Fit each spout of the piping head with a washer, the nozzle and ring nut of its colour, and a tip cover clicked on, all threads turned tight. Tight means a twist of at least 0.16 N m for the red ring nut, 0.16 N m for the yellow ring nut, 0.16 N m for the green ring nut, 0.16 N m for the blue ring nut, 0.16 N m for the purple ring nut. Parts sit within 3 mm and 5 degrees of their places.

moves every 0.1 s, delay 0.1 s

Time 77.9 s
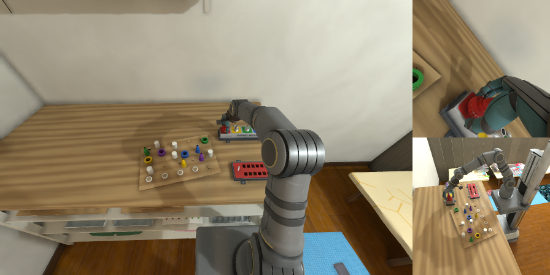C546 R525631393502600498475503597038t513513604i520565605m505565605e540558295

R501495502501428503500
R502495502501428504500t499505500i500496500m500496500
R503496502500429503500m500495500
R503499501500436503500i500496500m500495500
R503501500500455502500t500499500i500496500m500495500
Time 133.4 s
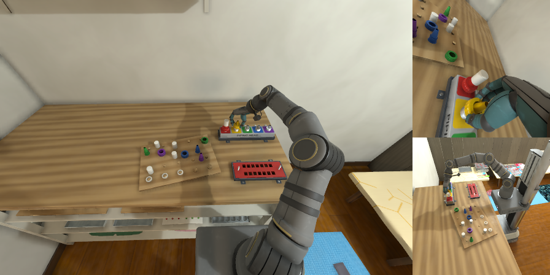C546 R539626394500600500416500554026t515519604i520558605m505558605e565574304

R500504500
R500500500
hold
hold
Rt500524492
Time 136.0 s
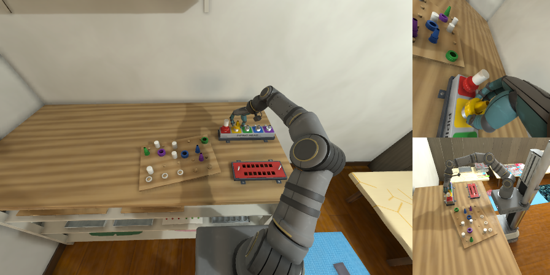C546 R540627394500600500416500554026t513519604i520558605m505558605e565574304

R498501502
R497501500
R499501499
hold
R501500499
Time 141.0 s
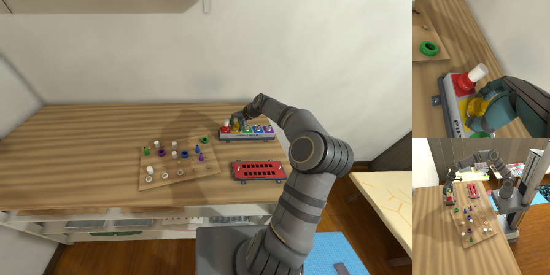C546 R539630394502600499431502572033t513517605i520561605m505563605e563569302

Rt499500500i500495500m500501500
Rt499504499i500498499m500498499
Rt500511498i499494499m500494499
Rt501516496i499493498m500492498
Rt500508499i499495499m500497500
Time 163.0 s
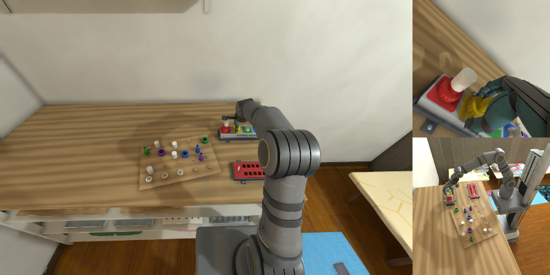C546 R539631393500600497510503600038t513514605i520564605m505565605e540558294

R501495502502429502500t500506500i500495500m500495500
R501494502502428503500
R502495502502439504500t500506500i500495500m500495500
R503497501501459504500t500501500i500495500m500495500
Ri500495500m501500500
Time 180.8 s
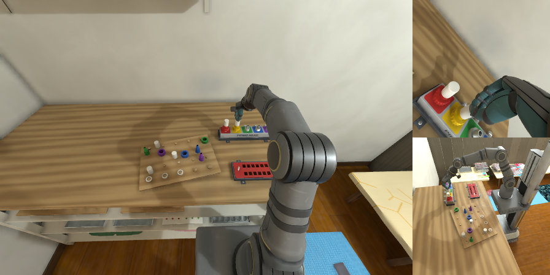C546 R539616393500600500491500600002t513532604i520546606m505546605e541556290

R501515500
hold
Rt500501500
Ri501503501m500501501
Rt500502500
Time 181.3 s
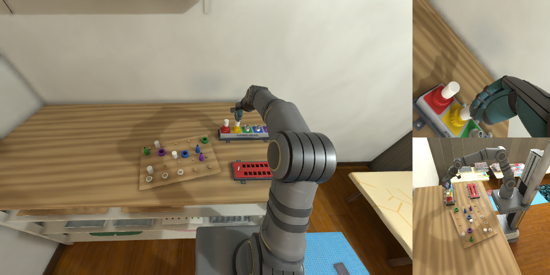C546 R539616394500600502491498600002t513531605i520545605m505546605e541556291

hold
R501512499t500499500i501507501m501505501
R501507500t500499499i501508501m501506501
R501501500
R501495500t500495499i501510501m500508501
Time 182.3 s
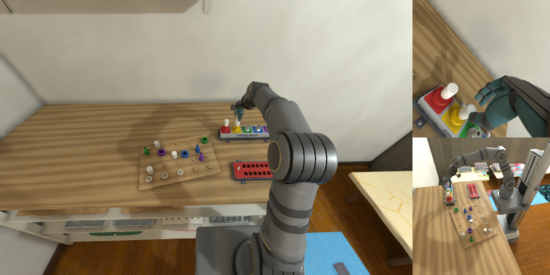C546 R539613393500600500491500600026t512522604i520562606m506561606e541555290

R460503465500502500500i500498500
R452509457500503500500i500499500m500499500
R447513452500503501500
R445514450500503501500
R445514450500503500500
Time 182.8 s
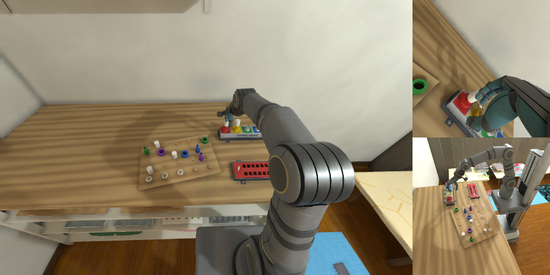C546 R525614380500600500494500600032t512517605i520562605m506562605e537551278

R444515450500503500500
R444515450499503500500
R445515450499503500500
R445515450499504500500
R445514451
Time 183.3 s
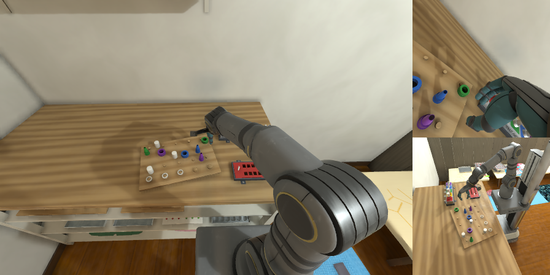C546 R503620361500600500497500600032t512517605i520562605m506562605e536548267

R445514451500504501500
R447514453500503501500
R452513457500503501500
R460511464
R469508473500502500500
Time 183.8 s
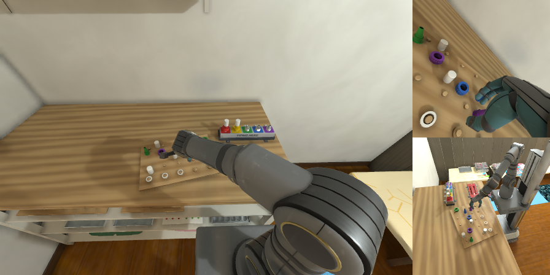C546 R482625343500600500502500600032t512517605i520562605m506562605e534548264

R478506481
R487503489
hold
R499500498
hold
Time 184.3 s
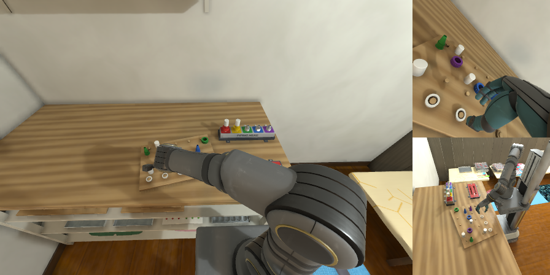C546 R473627335501600500503500600032t512517605i520562605m506562605e532548265

hold
hold
R501508501
R501517501
R500527501
R500532500
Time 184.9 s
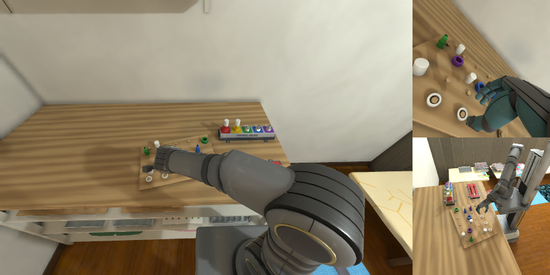C546 R473629335500600500503500600032t512517605i520562605m506562605e531548266

R500529500
R501523500
hold
R501506501
hold
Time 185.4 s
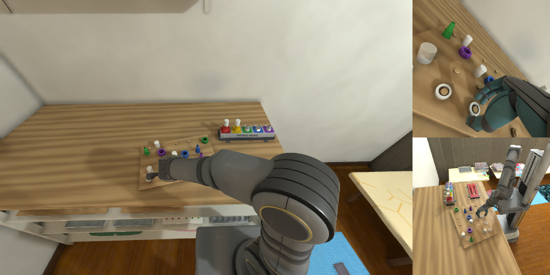C546 R473639335500600500503500600032t512517605i520562605m506562605e529549271

Rt500503500i500497500m500497500
Rt500505500i500495500m500495500
Rt500505500i500495500m500495500
R501500500t500505500i500495500m500495500
Rt500505500i500495500m500494500
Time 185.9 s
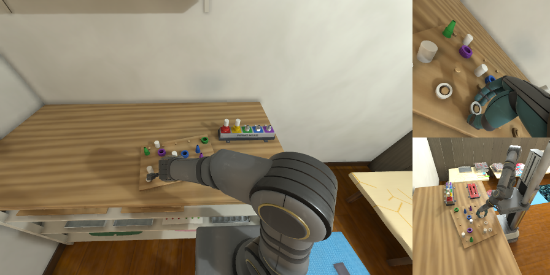C546 R473640335500600500503500600024t513521605i520558605m506558605e528550271

Ri500495500m500495500
Rt500499500m500499500
Rt500505498i499498499m500498498
Rt501510497i499497499m499497498
Rt501514496i499496498m499495497
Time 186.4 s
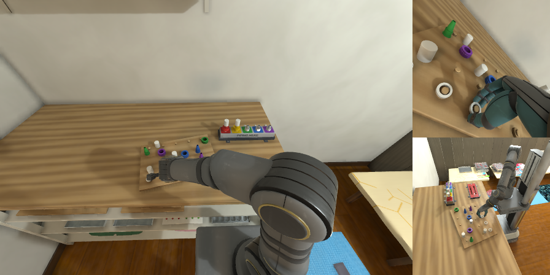C546 R473640335500600500503500600019t512522605i520553606m506554606e528550271

Rt501510498i499496499m500496499
hold
Rm500496499
hold
hold
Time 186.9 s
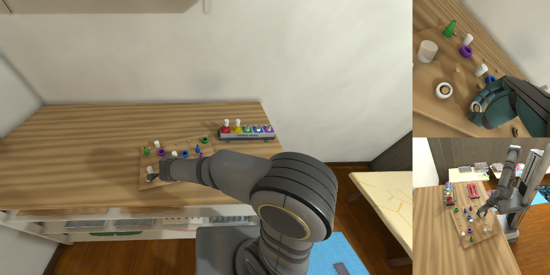C546 R473640335500600500503500600017t513525604i520554606m506555605e528550271

R501492501
R502483502
R507471506
R515465511
R530465522
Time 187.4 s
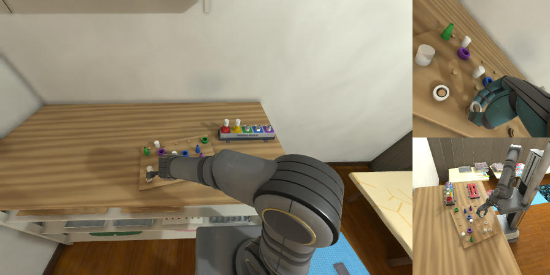C546 R474635336500600500503500600017t513525604i520554606m505555605e531549268

R544470532
R554477540
R560482544
R562485546t500509497i499494498m500495498
R563486546501499500500t500510497
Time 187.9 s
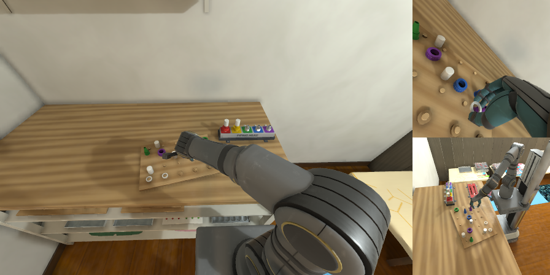C546 R489625347500600500503500600017t513525604i520554606m505555605e535548263

R563486546
R563486546m500495498
R563486546
R564487546
R563487546
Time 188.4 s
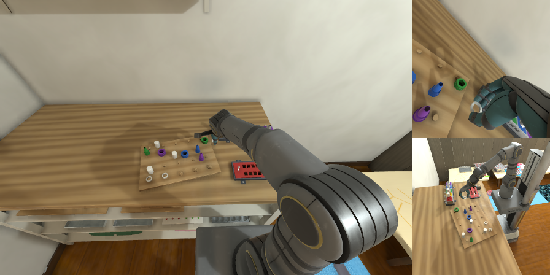C546 R512620364500600500503500600017t512524604i520554605m505554605e537548267

R563487546501499500500
R563487546
R563487546
R562491545501499499500
R559498543
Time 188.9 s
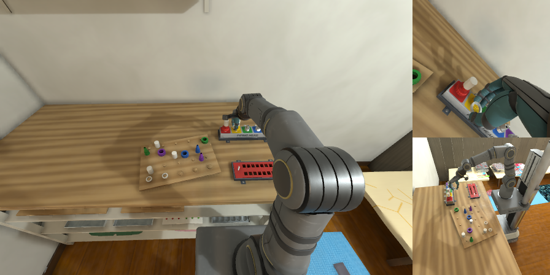C546 R536615381500600500502500600017t512524604i520554605m505554605e538551278

R546512534
R532524523
R518528513
R508525506
R504517502
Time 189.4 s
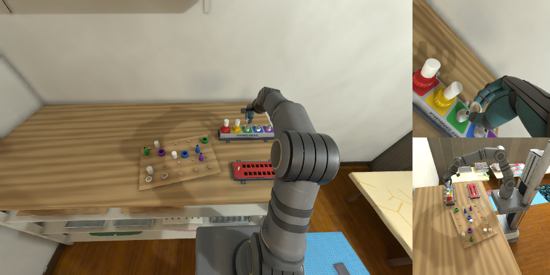C546 R553619393500600501501499600017t512524604i520554605m505554605e543556291

R501509500
hold
hold
hold
R500500500
R500502500
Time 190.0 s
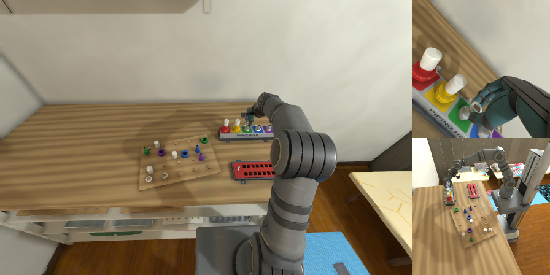C546 R553624394501600501501499600017t512524604i520554605m505554605e543557292

R500505500
R500507500
R500507500
R500507501
R500507501
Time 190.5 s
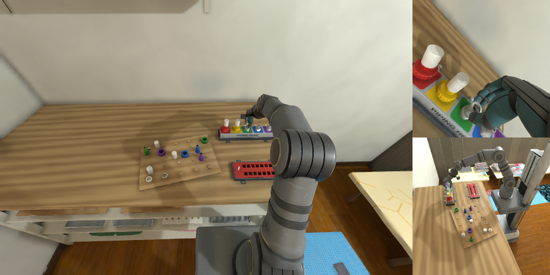C546 R553626394501600501502499600017t512524604i520554605m505554605e543557293

R500507500
R500507500
R500507500
R500508500
R501508500500499501500
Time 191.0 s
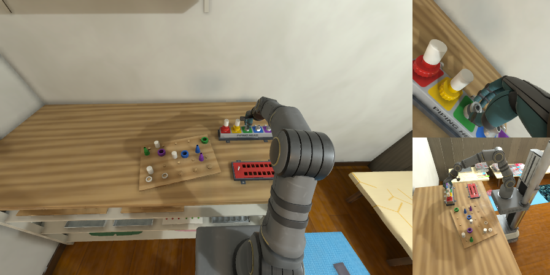C546 R553628394501600501502499600017t512524604i520554605m505554605e544557293

R501508500
R501507500
hold
hold
R500500500
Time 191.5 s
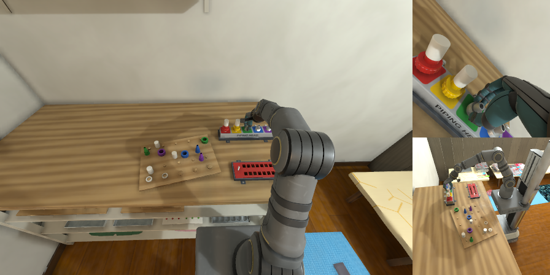C546 R553630394500600502501498600017t512525604i520554605m505554605e544558294

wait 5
Rt501506498i500497499m500497499
Rt500501500i500499500m500499500
Rt500499500i500501500m500501500
Rt500498500i500502500m500502500
Rt500498500i500503500m500503500
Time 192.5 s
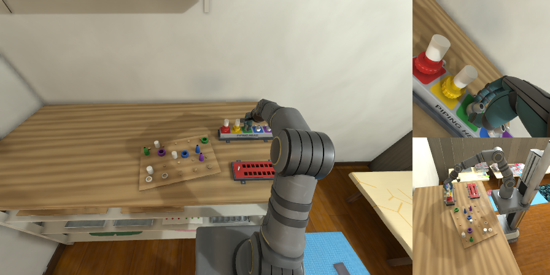C546 R553630394500600501501499600020t512523604i520555605m505555605e544558294

Rt500498500i500503500m500503500
Rt500496500i500504500m500505500
Rt501496500m500503500
Rt501497500i500503500
hold
R501495500
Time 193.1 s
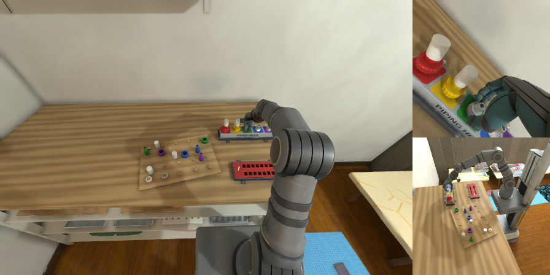C546 R553631394500600501501499600029t512518604i520560605m505560605e544558294

R501488500
R501476500
R500463500
R492455498500499500500i500499500
R477451494500496500500
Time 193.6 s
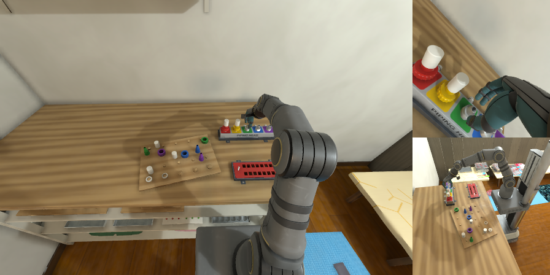C546 R553623394500600501501499600030t512518604i520561605m505560605e544557293

R459459489500492500500
R442474485500488500500
R432490482500485500500
R427503480500483500500
R425508480500483500500
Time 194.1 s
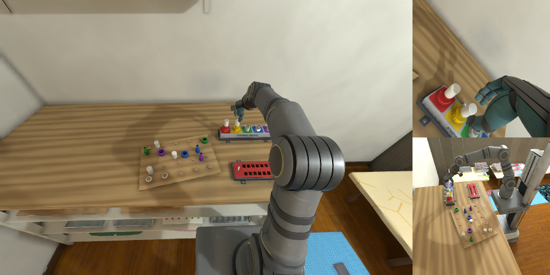C546 R536612389500600502488498599029t512518604i520560605m505560605e540553286

R425511480499482500500
R424511480499482500500
R424512480499482500500
R424512479500482500500
R424512479500482500500
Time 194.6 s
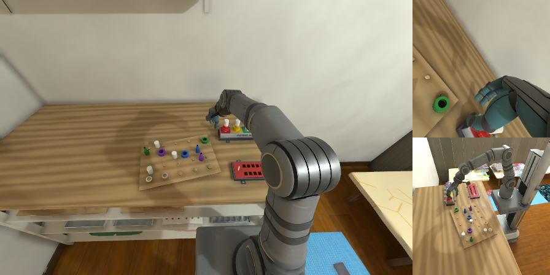C546 R507616382500600501466499594029t512518604i520560605m505560605e536552283

R425511479500482500500
R424511480499482500500
R424511480499483500500
R424512480499483501500
R424512480500483501500
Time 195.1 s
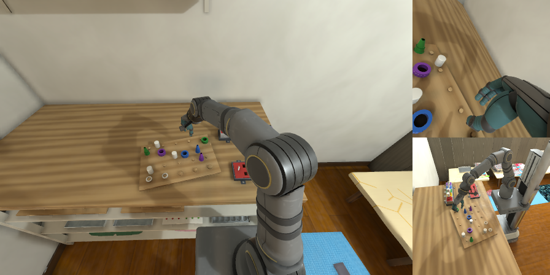C546 R477620374501600500445500583029t512518604i520560605m505560605e530554286

R425512480500482501500
R426512480500482500500
R427511480500482500500
R431511481500484500500
R439509483500486501500
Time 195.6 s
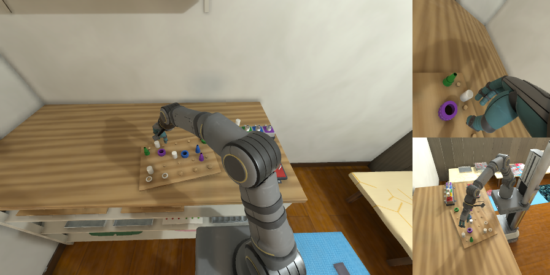C546 R449625367501600500427500568029t512518604i520560605m505560605e521560293

R450507486500489501500
R464505490500491501500
R476503493
R487502496
hold
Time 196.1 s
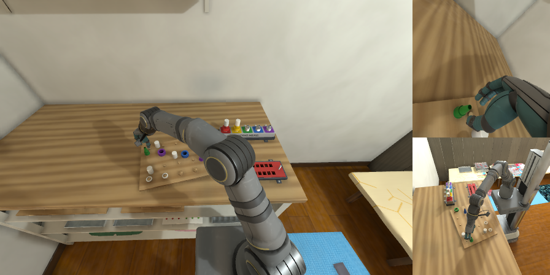C546 R432628362500600500418500558029t512518604i520560605m505560605e513567297

hold
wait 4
R502498501
hold
hold
hold
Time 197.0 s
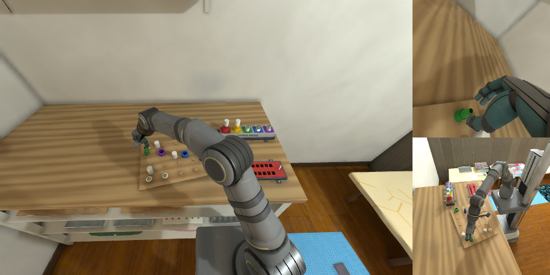C546 R431627362500600500418500558029t512518604i520560605m505560605e512567298

hold
R501508500
R501516500
R502525500
R501528500
R502526500
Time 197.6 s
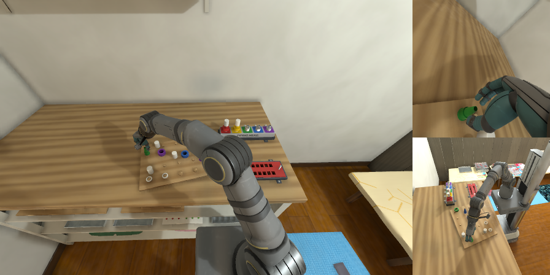C546 R431632362500600500418500558029t512518604i520560605m505560605e511568298

R501520500
R501512500
hold
R501502500
Rt500503500i500498500m500498500
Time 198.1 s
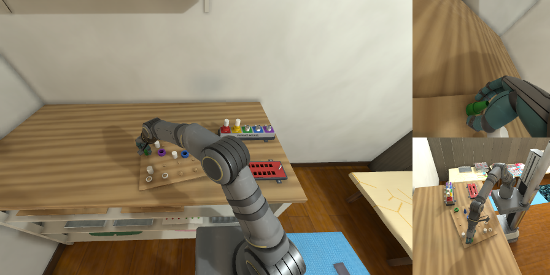C546 R431639362500600500418500558029t512518604i520560605m505560605e511570299

Rt500505500i500495500m500495500
hold
Rt500504500i500495500m500495500
Rt500504500i500495500m500495500
Ri500495500m500495500
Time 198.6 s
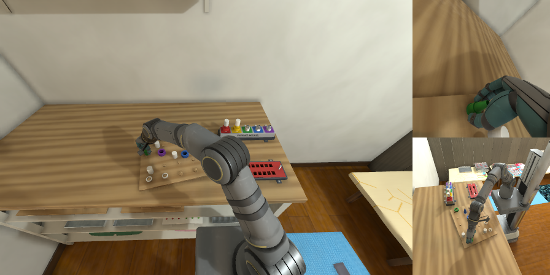C546 R431639362500600500418500558019t513523604i520554605m505555605e511570299

Rt500504500i500495500m500495500
Rt500502500i500499500m500499500
Rt501507498i499498499m500498499
Rt501513496i499496498m500496498
Rt501514495i499494497m500495497
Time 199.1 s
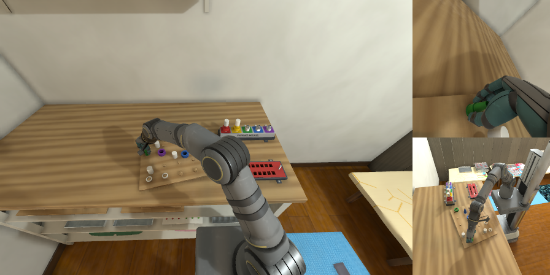C546 R431639362500600500418500558015t513525605i520552606m505552605e511570299

Rt501514496i499492498m500493497
Rt501513496
hold
hold
R501491501
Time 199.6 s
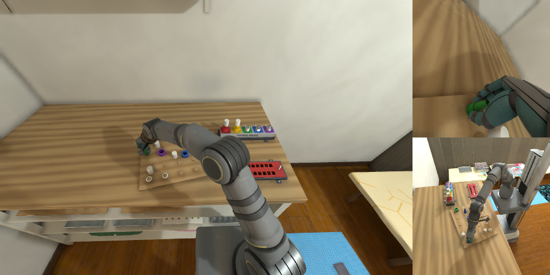C546 R431639362500600500418500558013t513526604i521552606m506551605e511570299

R504483501
R516476504500501500500
R530474508500502500500
R549475513500504500500
R562478517500506500500
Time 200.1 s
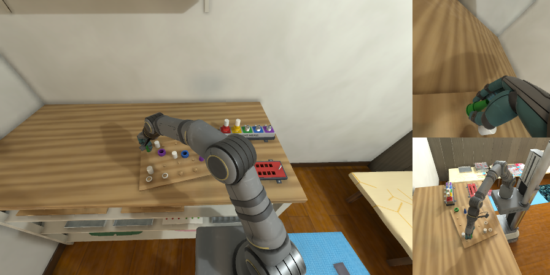C546 R436633363500600500419500559013t513526604i521552606m506551605e513567298

R571481519500507500500
R575483520500508500500
R577484520500508500500
R577484520499508500500
R577484520499508500500
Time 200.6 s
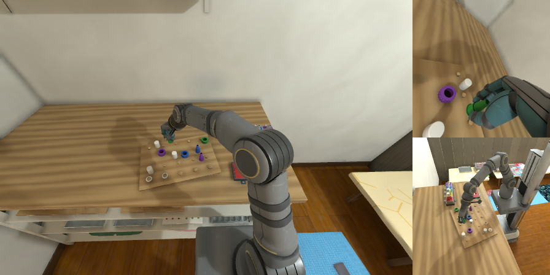C546 R462625370499600501425499566013t513526604i521552606m506551605e527559294

R576484520500508501500
R577484520500508501500
R577484520500508500500
R577484520500507500500
R576485520500508500500
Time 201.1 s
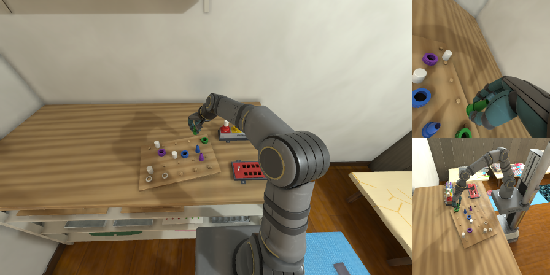C546 R494619379499600500433499574013t513526604i521552606m506551605e539555289

R576485520500508500500
R576484520500508500500
R577484520500508500500
R577484520500508500500
R577484520500508501500
